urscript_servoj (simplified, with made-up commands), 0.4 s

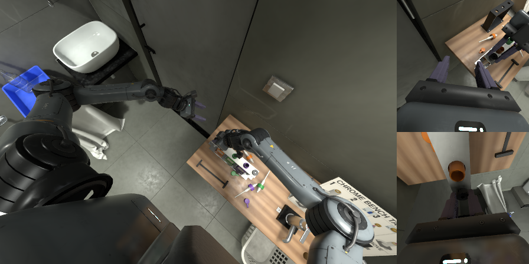R joints 66 10 -102 79 -46 -9 61, 428 102 1046, -1 43 -90, -100 -1 0, 27. L joints 13 64 -42 108 -29 -5 -130, 469 240 1115, 47 -57 -67, -77 -64 0, 61. Torso joints 710. Base. Camera 200 34 1815, 24 21 -95, 66 -76 0
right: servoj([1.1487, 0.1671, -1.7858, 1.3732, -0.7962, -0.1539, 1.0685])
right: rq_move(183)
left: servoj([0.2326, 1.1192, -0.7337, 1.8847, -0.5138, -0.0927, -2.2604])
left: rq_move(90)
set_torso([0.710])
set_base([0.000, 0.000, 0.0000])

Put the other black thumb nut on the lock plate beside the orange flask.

right: servoj([1.1424, 0.1641, -1.7885, 1.3649, -0.7900, -0.1560, 1.0609])
right: rq_move(150)
set_base([0.000, 0.000, 0.0003])
